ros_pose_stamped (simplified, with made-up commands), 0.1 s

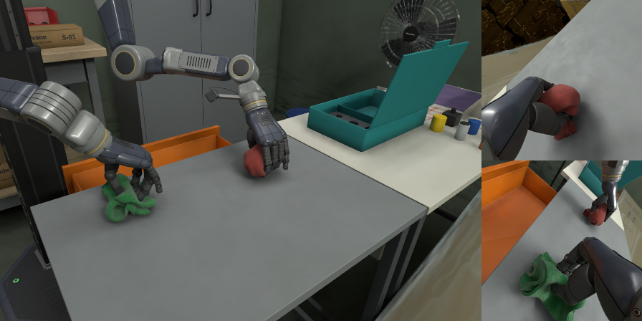R 504 49 846, 1 0 -100, 13 99 0, 12, tips 13 21 124, 21 48 125, 4 48 125, -13 49 122, -28 85 110. L 602 332 836, 3 -1 -100, -97 23 -3, 0, tips 22 -47 118, 21 -71 125, 2 -50 127, -13 -55 122, -28 -87 109. Base. Camera 1084 -205 1262, -62 61 -49, 68 73 3
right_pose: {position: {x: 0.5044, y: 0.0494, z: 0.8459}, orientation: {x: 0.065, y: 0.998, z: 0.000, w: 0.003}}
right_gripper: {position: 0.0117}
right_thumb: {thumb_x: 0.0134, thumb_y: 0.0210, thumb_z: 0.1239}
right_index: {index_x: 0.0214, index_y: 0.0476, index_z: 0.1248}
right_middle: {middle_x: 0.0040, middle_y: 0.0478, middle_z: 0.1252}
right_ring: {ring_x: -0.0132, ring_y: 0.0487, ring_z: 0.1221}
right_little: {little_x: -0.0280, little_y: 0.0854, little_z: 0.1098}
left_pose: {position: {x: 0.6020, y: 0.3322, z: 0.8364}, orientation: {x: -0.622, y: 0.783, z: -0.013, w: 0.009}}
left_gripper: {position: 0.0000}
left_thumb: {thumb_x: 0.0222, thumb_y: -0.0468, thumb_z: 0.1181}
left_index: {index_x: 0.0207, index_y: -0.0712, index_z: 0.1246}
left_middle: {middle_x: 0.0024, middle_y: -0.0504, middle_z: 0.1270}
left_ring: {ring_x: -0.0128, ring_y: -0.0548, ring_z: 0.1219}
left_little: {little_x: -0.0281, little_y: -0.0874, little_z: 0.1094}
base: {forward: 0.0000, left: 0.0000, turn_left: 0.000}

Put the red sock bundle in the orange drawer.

right_pose: {position: {x: 0.5033, y: 0.0494, z: 0.8541}, orientation: {x: 0.064, y: 0.998, z: 0.000, w: -0.001}}
right_gripper: {position: 0.0000}
right_thumb: {thumb_x: 0.0196, thumb_y: 0.0661, thumb_z: 0.1049}
right_index: {index_x: 0.0176, index_y: 0.0252, index_z: 0.1119}
right_middle: {middle_x: 0.0054, middle_y: 0.0352, middle_z: 0.1182}
right_ring: {ring_x: -0.0128, ring_y: 0.0480, ring_z: 0.1216}
right_little: {little_x: -0.0270, little_y: 0.0844, little_z: 0.1098}
left_pose: {position: {x: 0.6032, y: 0.3338, z: 0.8492}, orientation: {x: -0.622, y: 0.783, z: -0.005, w: 0.003}}
left_thumb: {thumb_x: 0.0199, thumb_y: -0.0682, thumb_z: 0.1055}
left_index: {index_x: 0.0206, index_y: -0.0607, index_z: 0.1215}
left_middle: {middle_x: 0.0051, middle_y: -0.0352, middle_z: 0.1184}
left_ring: {ring_x: -0.0127, ring_y: -0.0524, ring_z: 0.1215}
left_little: {little_x: -0.0278, little_y: -0.0862, little_z: 0.1096}
base: {forward: -0.0001, left: 0.0000, turn_left: 0.000}
